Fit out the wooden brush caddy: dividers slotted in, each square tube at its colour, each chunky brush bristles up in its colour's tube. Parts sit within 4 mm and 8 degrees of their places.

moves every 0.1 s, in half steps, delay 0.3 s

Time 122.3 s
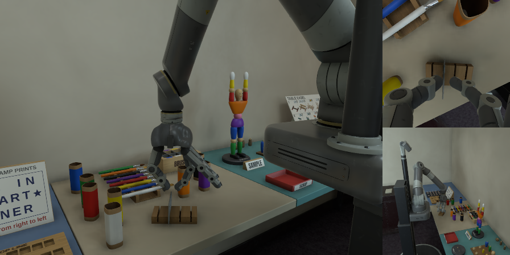C511 R485575429500600501600500499011t500482676i530622659m500516678r470625657e522435369

R499532498
R502518499
hold
hold
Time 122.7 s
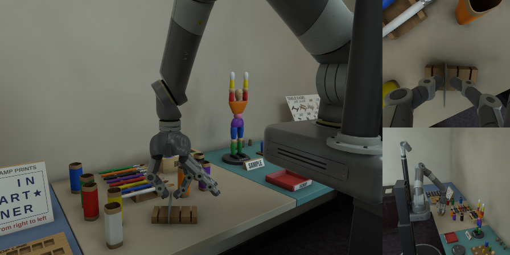C511 R484582429500600500600500499011t500482676i530622659m500516678r470625657e517439371

hold
Rt500504500i500503498m500496500
hold
Rt500504500m500496500
Rt500504500m500496500
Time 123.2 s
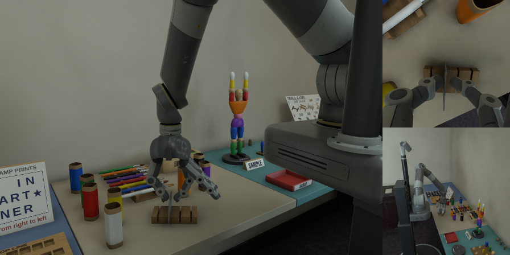C511 R484583429500600500600500499011t500482676i530622659m500516678r470625657e516440371

Rt500504500m500496500
Rt500504500m500496500
Rt500502499m500496498
Rt500507496i500495504m500488494r500495504
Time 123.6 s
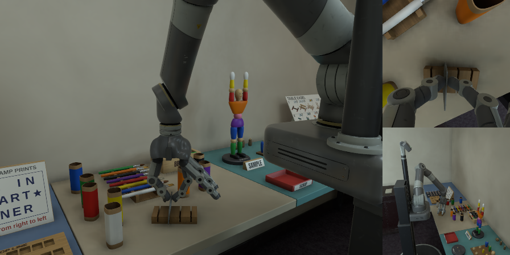C511 R484583429500600500600500499003t500486676i530624657m500512678r470625657e516440371

R500490500t500512494i500493506m500480490r500493506
R500472500t500514493i500492506m500479489r500493506e517488489
R500454504500494500500i500492506r500492506
R500444507500480500500t500513494i500492506m500479490r500492506
R502440522500464500500i500492505r500492506
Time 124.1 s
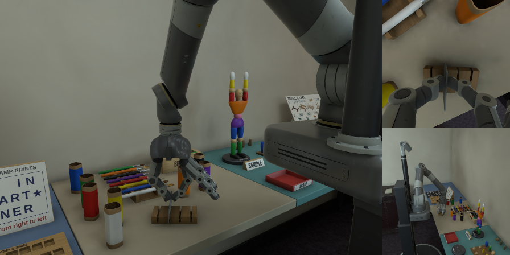C511 R484582429500600500600500499000t500488675i530621660m500509677r470621660e517440371

R504438540499450498500i500492505r500492505
R505444556501440497500i500492505r500492505
R506456565501436497500i500492505r500493504
R507468567501436497500i500492505r500493504
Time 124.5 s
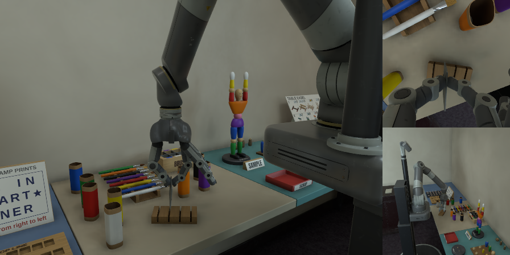C511 R484572430500600500600500510000t500488675i530612666m500509677r470613667e524432372

R504474566500436500500i500491504
R506480565500434500500
R508482564502434499500i500496502r500497501
R507486562502436499500
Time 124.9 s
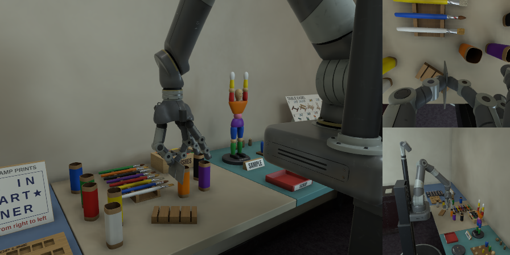C511 R485560445501600501581499558000t500488675i530601673m500509677r470602673e528425385

R506488561502436499500
R506490561502436499500r500497501e505496544
R504490559501434502500e505498544
R506492558501434502500
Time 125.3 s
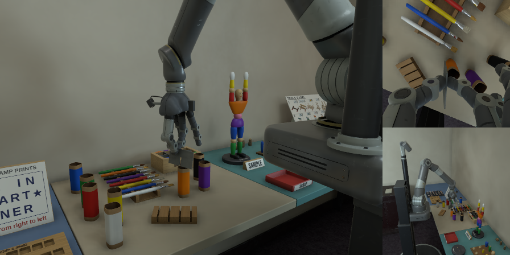C511 R487556459501600502542498591000t500488675i530595676m500509677r470598675e530422398

R507494559503436501500
R507496559503436501500
R507498559502434499500
R506498561500434500500
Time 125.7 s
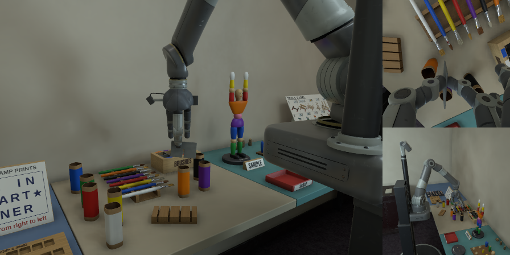C511 R488554472500600503492497600000t500488675i530595676m500509677r470595676e532421409

R506498558501434502500
R507498559501434502500
R507500562501436502500
R506502565501436502500
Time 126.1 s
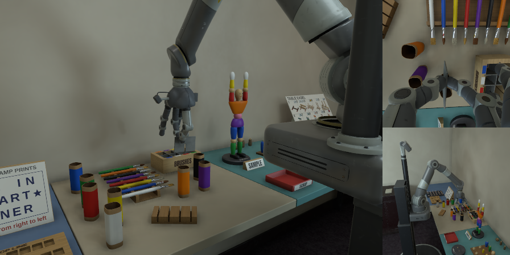C511 R489554486498600503445497583000t500488675i530595676m500509677r470595676e534422421

R508504564501434502500
R506504565501434502500e508520554
R507506567501434502500e508526557
R506510569499434503500e511530562
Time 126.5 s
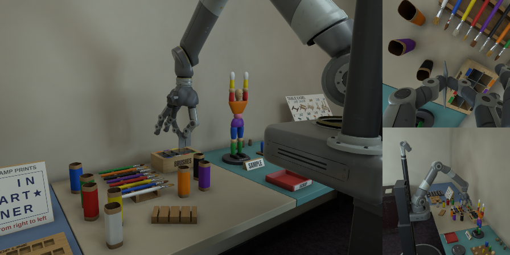C511 R490554500496600502411495546000t500488675i530595676m500509677r470595676e537424433

R508512576499434503500
R506516577501436502500
R508524576501440502500
R506530565501450502500
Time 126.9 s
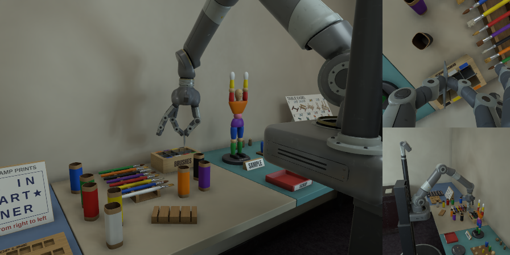C511 R492555515494600499400494496000t500488675i530595676m500509677r470595676e539430446

R505532544501462502500
R502524522501476502500
R501510509
hold
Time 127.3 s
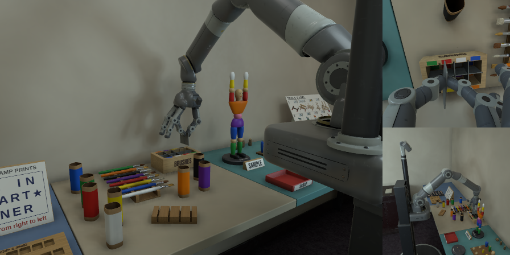C511 R493559529494600497410494456000t500488675i530595676m500509677r470595676e541441461

hold
hold
R502504499502500503500
R502508499505500508500
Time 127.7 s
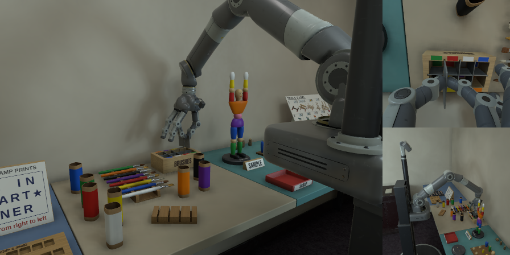C511 R494563534494600496418493443000t500488675i530595676m500509677r470595676e541444464

R502510499508500509500
R502510499507500507500
R499514498
R500520500
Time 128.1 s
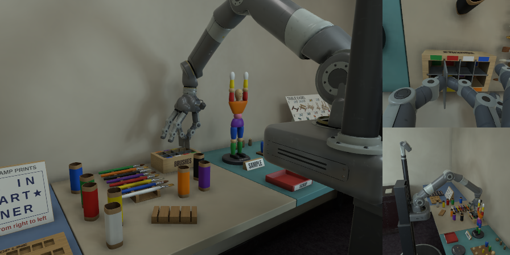C511 R494564534491600498418492443000t500488675i530595676m500509677r470595676e543443464

R500528500
R500534500
R502540499499500503500
R503542501497500507500
